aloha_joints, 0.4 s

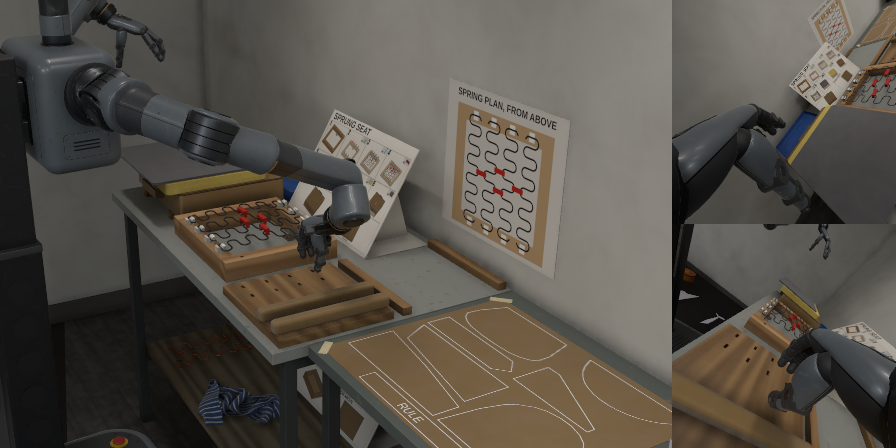R joints 26 88 -50 89 144 -64 -101, 442 -386 99, 2 20 -98, 11 97 21, 38, tips 17 19 123, 26 73 125, 6 73 124, -13 40 66. L joints -5 55 48 117 88 -95 -22, 431 489 374, 16 -7 -98, -86 49 -18, 96, tips 17 13 122, 29 -106 123, 6 -107 125, -18 -107 121. Torso joints 739. Base. Camera -582 -1996 960, 52 77 -38, 83 -56 1
[-0.085, 0.951, 0.832, 2.036, 1.544, -1.663, -0.378, 1.00, 0.017, 0.013, 0.122, 0.029, -0.106, 0.123, 0.006, -0.107, 0.125, -0.018, -0.107, 0.121, 0.461, 1.532, -0.868, 1.560, 2.520, -1.115, -1.755, 0.40, 0.017, 0.019, 0.123, 0.026, 0.073, 0.125, 0.006, 0.073, 0.124, -0.013, 0.040, 0.066, 0.739, 0.000, 0.000, 0.000]

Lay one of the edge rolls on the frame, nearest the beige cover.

[-0.084, 0.952, 0.831, 2.036, 1.544, -1.663, -0.377, 1.00, 0.017, 0.013, 0.122, 0.029, -0.106, 0.123, 0.006, -0.107, 0.125, -0.018, -0.107, 0.121, 0.467, 1.456, -0.867, 1.199, 2.572, -1.401, -1.972, 0.40, 0.017, 0.018, 0.123, 0.026, 0.074, 0.125, 0.006, 0.074, 0.125, -0.013, 0.040, 0.066, 0.739, 0.000, 0.000, 0.000]
